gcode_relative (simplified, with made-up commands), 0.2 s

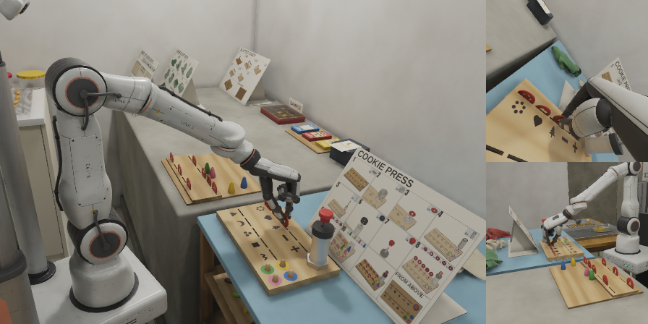R 555 -156 885, 1 -36 -93, 93 -34 14, 0, tips 22 57 176, 23 76 178, 9 64 89, -14 60 80, -31 60 73. Base. Camera -196 -792 1520, 60 67 -44, 76 -65 6

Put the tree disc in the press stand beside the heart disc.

G91 G1 X0.0 Y-0.2 Z-0.8
